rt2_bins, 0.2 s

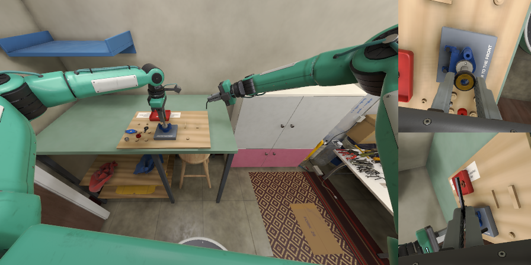R 761 20 177, 21 84 -50, -11 -48 -87, 4. L 644 248 126, 0 0 -100, -99 -12 0, 29. Camera 138 10 535, 71 8 -70, 11 -99 0

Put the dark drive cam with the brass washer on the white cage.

0 128 128 128 128 128 128 255 128 128 125 128 128 128 210
